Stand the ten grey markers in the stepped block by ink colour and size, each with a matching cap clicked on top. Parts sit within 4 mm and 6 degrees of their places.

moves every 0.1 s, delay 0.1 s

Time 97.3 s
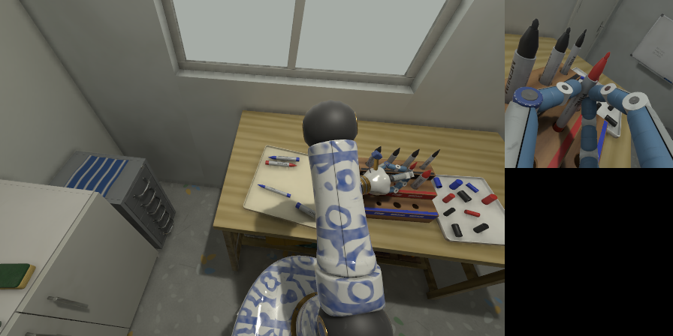C552 R624647353597501524524499403009t500481646i506505645m491506644e536572326

R500505500
R500506500
R500506500
R500506500
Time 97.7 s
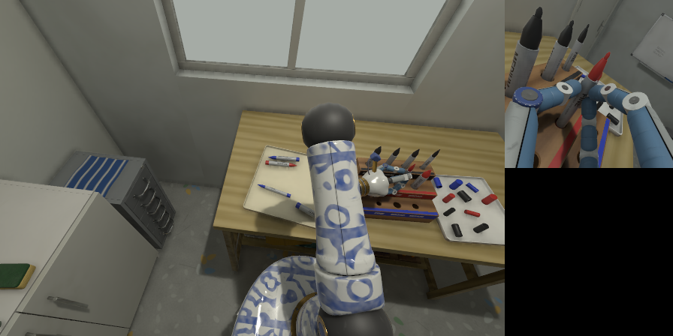C552 R624650353597501524524499403009t500481646i506505645m491506644e536574327

R500506499
R500506499
R500506500
R500506500
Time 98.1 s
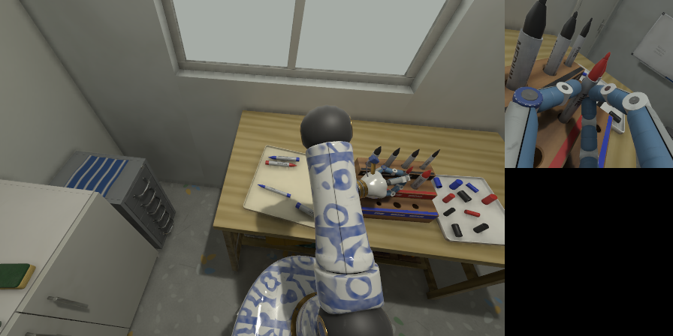C552 R624652353597501524524499403009t500481646i506505645m491506644e536576329

R500505500
R500505500
hold
hold
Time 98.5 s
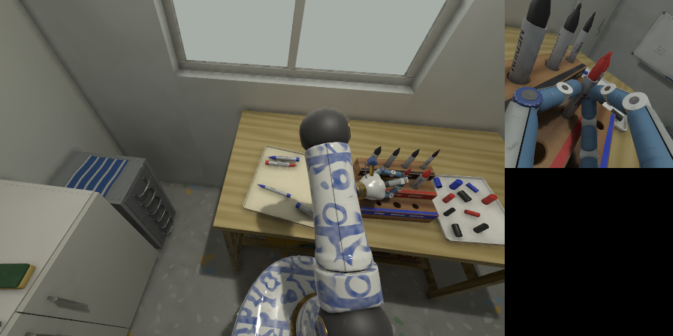C552 R624655353597501524524499403009t500481646i506505645m491506644e536578330

hold
Rt500503499i499497499m500499500
Rt500499499i505501500m495502501
Rt500496500i513505501m490505502
Rt500495500i514506501m489506502
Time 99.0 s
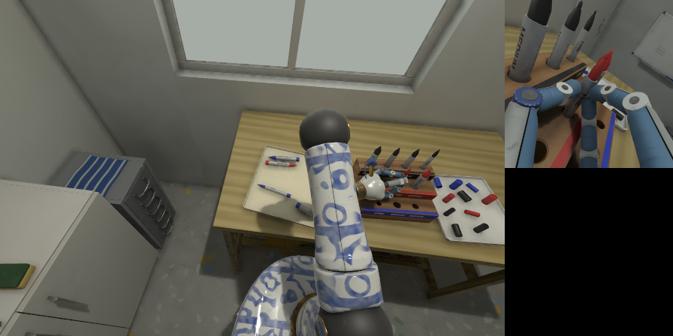C552 R624655353597501524524499403012t500480646i508506645m489506645e536578330

Ri511506501
hold
hold
hold
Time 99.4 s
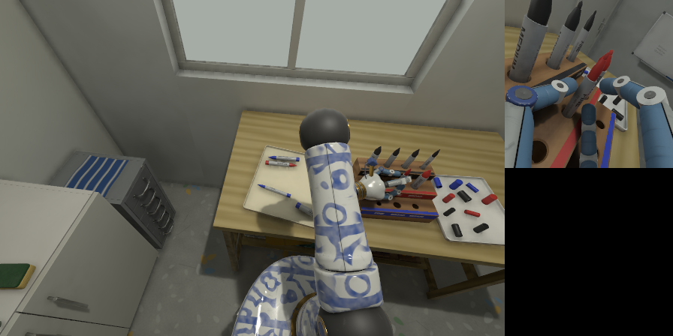C552 R624655353597501524524499403031t500476646i520512646m479512647e536578330

R500499500
R500499501
R500499501
hold
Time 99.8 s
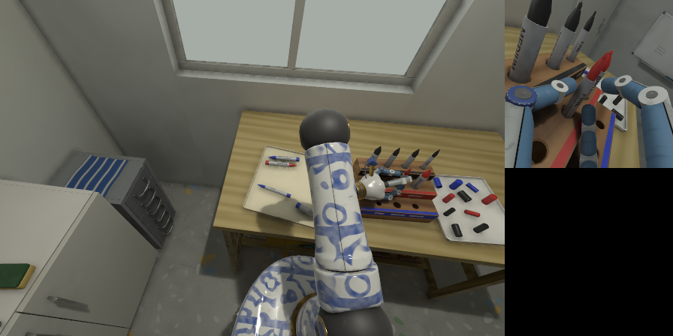C552 R624655353597501524524499403032t500476646i521512646m479512647e536578329

hold
hold
hold
hold
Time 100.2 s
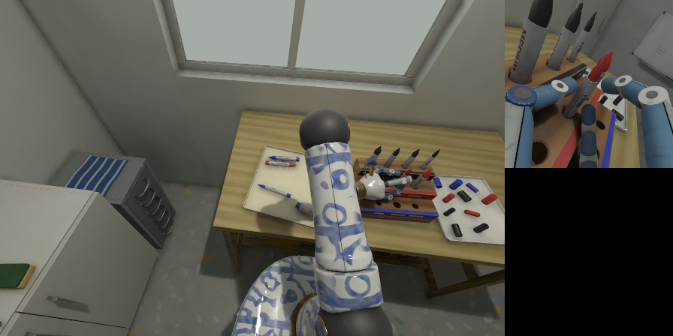C552 R624654353597501524524499403032t500476646i521512646m479512647e536578329

R496498498
R490497497
R484494496
R482491496
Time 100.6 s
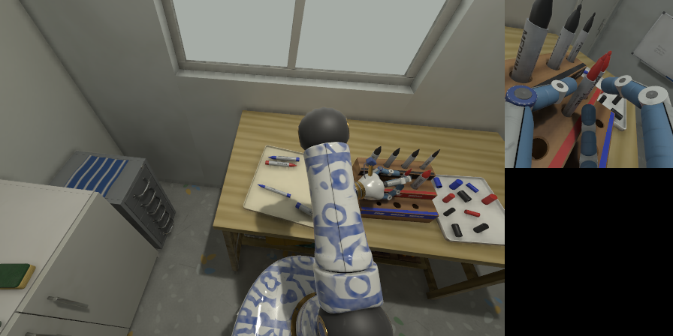C552 R622654353597501524524499403032t500476646i521512646m479512647e534576328

R484482498501502502500
R486473502503504505500
R484469507505507509500
R479469511507510512500t500497500i503501500m497502500
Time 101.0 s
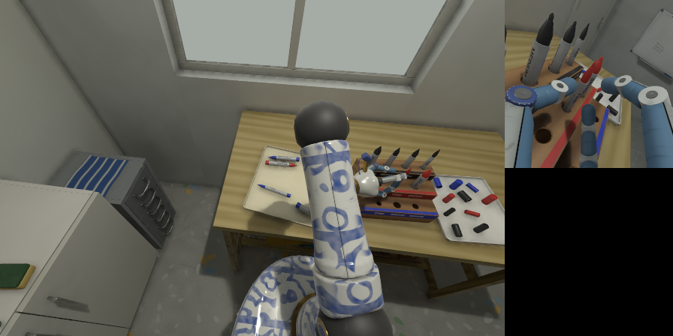C552 R615645352598505521521503402032t500476646i521512646m479512647e532564320

R474477515508511513500t500496500i503502500
R472487516508512514500
R472495516508512514500
R472498515508512515500
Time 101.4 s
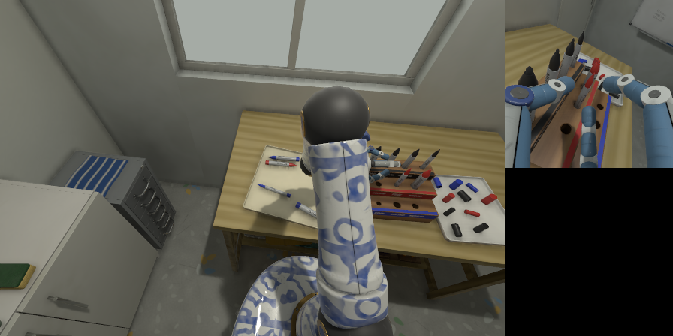C552 R603638359597525505501518402039t500472646i524514646m476513647e531555312

R472499515508512515500
R472499515508512515500
R472499516508511514500
R472499515508511514500
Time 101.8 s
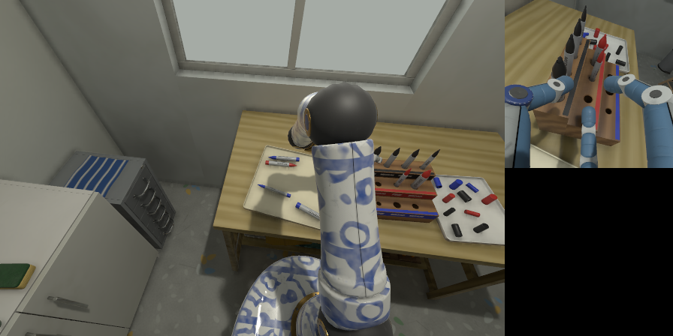C552 R592638364591542495482526405039t500472646i524514646m476514647e532553311

R472499515508511514500
R473498515508512514500
R472499515508512514500
R473499515507511515500
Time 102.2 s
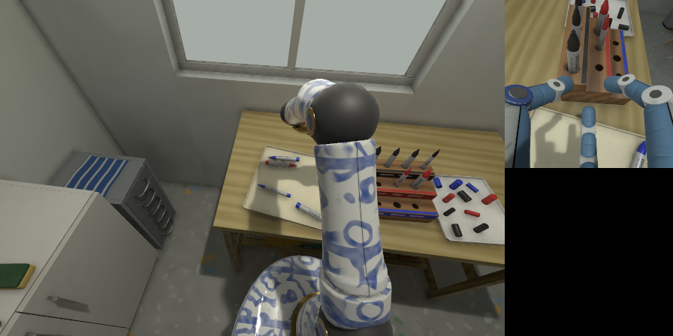C552 R580638371579560487461532413039t500472646i524514646m476514647e534555313

R473499515508511515500
R473499515508511514500
R473499514508512514500
R473499515508512515500
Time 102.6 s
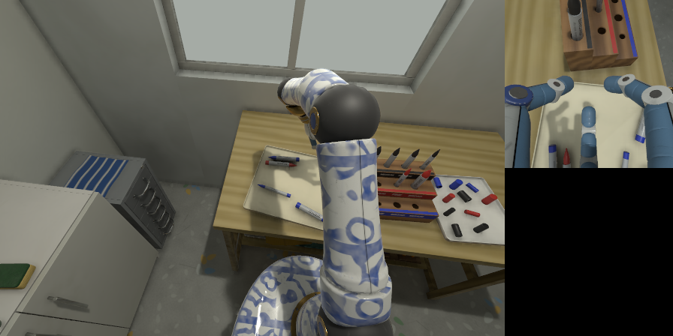C552 R568638377563576483442531425039t500472646i524514646m476514647e536557315

R473500514508511515500
R473502514508511514500
R473510514508512514500
R473519515508512514500
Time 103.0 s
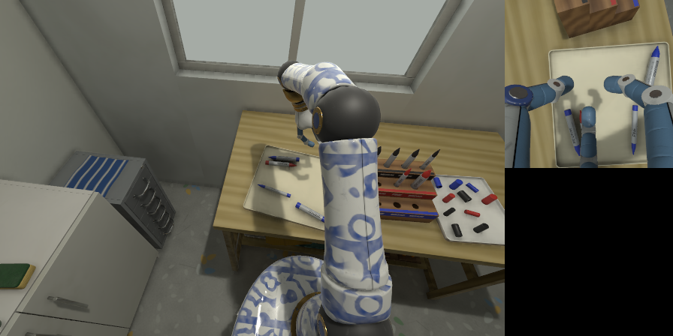C552 R556639383543589484424526440039t500472646i524514646m476514647e537559317

R473529515509511515500
R474537514509511515500
R474542514508511515500
R475543513508512514500
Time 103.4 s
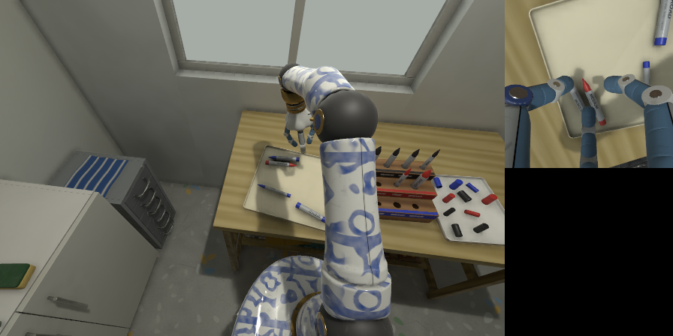C552 R544652390522597489412515456039t500472646i524514646m476514647e540564322

R478541511508511514500
R484535508508510512500
R491525505505506508500
R496515502503503505500
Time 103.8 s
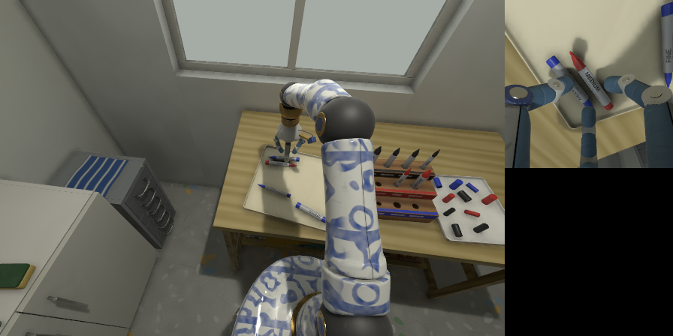C552 R536668394503600498404503471039t500472646i524514646m476514647e542568324

R499507500
hold
hold
hold
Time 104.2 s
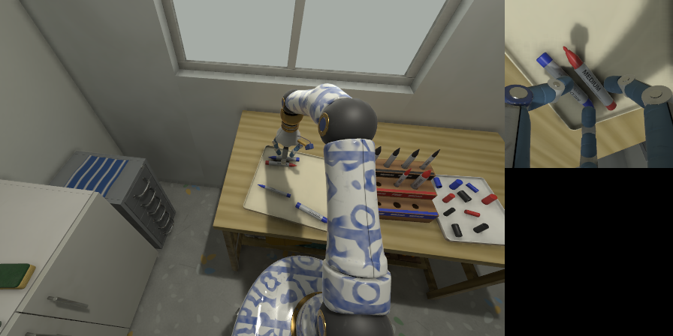C552 R535670395500600499404500472039t500472646i524514646m476514647e543569325

R501503500
R501505501
R501506501
R501505501
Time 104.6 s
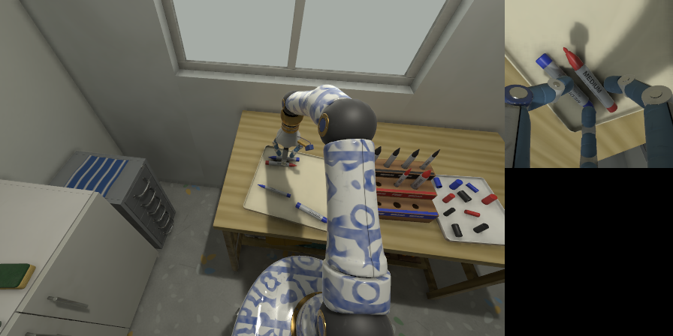C552 R535672395500600499404500472039t500472646i524514646m476514647e543570325

R501505501
R501505502
R501506502
R501506501
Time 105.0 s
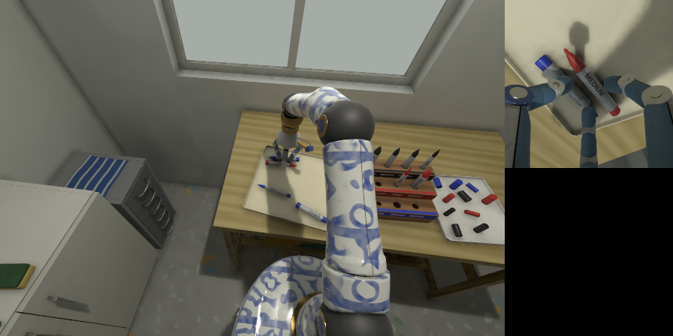C552 R536674396500600499404500472039t500472646i524514646m476514647e544571326

R501506500
R500505500
R500505500
R500505500
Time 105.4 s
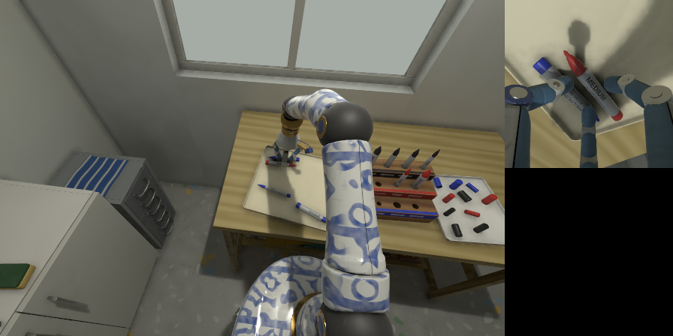C552 R536677396500600499404500472039t500472646i524514646m476514647e544573327

R500506498
R500506498
R500506498
R500506499
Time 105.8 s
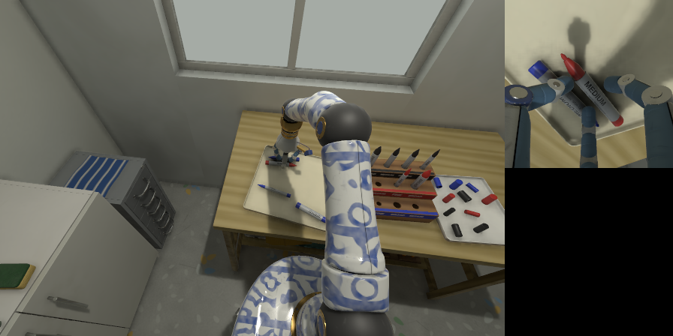C552 R536679395500600499404500472039t500472646i524514646m476514647e544574328

R500506499
R500505500
R500504500
hold
